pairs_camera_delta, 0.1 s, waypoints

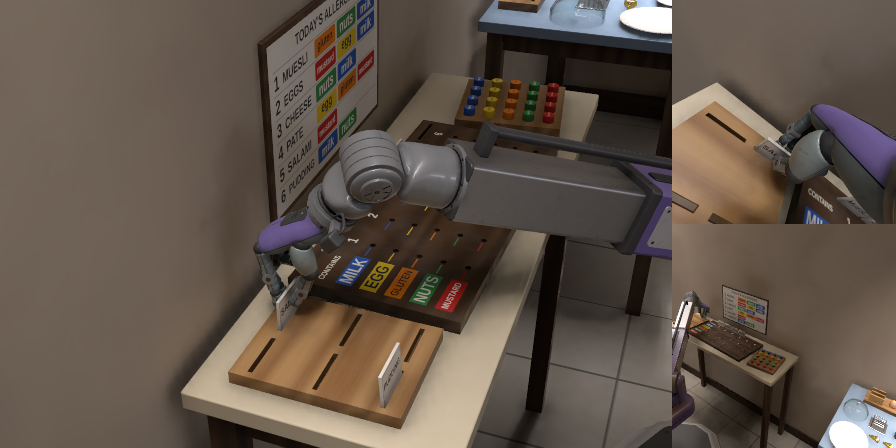R -63 92 1151, 3 85 53, -93 -18 33, 3, tips 15 37 122, 24 56 122, 6 54 124, -9 31 78, -18 32 71. Base. Camera 742, -2 -84 -54

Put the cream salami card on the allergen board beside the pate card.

position x=+0 y=+0 z=+0 rotation rx=+0.2 ry=+0.2 rz=+0.8 grip=-3 thumb thumb_x=+2 thumb_y=+15 thumb_z=-5 index index_x=-1 index_y=-7 index_z=-2 middle middle_x=-1 middle_y=-9 middle_z=-4 ring ring_x=+0 ring_y=-1 ring_z=-4 little little_x=+2 little_y=-1 little_z=-4 | base forward=+0 left=+0 turn_left=+0.0
